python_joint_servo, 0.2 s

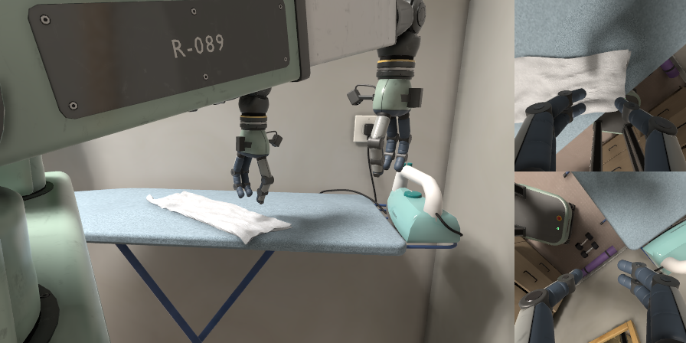R joints -16 102 204 0 -102 -2, 635 2 1063, -1 0 -100, 95 32 -1, 50, tips 0 -34 145, 12 33 146, -12 33 147. L joints 10 93 47 0 -94 86, 508 256 962, 0 1 -100, 12 -99 -1, 41, tips 0 29 146, 12 -28 147, -12 -28 146. Torso joints 669. Camera 134 -395 1182, 50 84 -22, 86 -51 1
right.servo_j([-0.284, 1.779, 0.204, 0.004, -1.784, -0.040])
right.gripper.move(0.050)
right.move_thumb(0.000, -0.034, 0.145)
right.move_index(0.012, 0.033, 0.146)
right.move_middle(-0.012, 0.033, 0.147)
left.servo_j([0.182, 1.631, 0.047, -0.007, -1.633, 1.504])
left.gripper.move(0.041)
left.move_thumb(0.000, 0.029, 0.146)
left.move_index(0.012, -0.028, 0.147)
left.move_middle(-0.012, -0.028, 0.146)
torso.move(0.669)

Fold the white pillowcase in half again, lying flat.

left.servo_j([0.101, 1.616, 0.063, 0.001, -1.615, 1.755])
left.move_thumb(0.000, 0.030, 0.146)
left.move_middle(-0.012, -0.029, 0.146)
